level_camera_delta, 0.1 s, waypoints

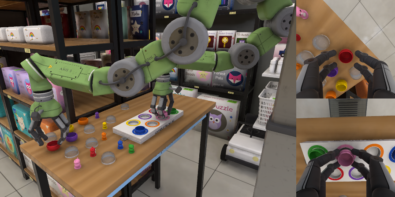R 60 357 824, 0 100 0, -61 0 -79, 26, tips 19 -21 147, 18 22 146, -18 21 146, -18 -21 146. L -344 360 613, 0 100 0, -100 0 -8, 45, tips 19 30 147, 18 -31 146, -18 -31 147, -18 31 147. Base. Camera 403, -1 33 94, 100 2 0

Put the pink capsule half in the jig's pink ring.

R500506500500500500486t500502499i500497499m500497499r500503499 L499513500500500500495t500496500i500503500m500504500r500496500 B500500500
